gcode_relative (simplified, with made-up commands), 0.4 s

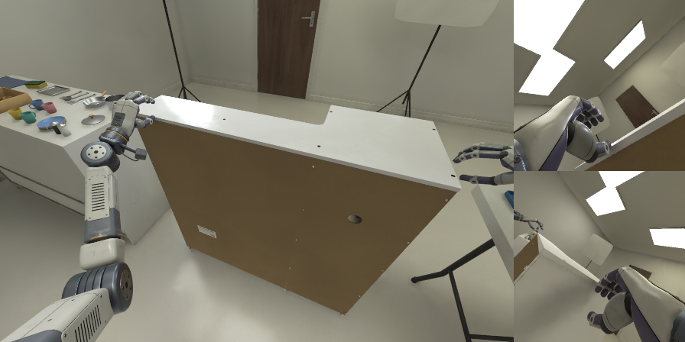R 561 -540 206, 59 49 -64, 49 41 77, 36, tips 15 21 125, 21 73 125, 4 72 125, -13 73 122, -28 75 110. L 777 353 264, 93 -20 -31, -30 7 -95, 35, tips 15 -22 125, 21 -72 125, 4 -72 125, -12 -73 122, -27 -75 109. Base. Head 1 41. Camera 134 1 566, 75 1 -66, 1 -100 0

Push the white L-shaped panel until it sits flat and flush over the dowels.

T2 G91 G1 X6.3 Y-8.8 Z14.4 A1.1 B4.5 C-0.5 S36.3
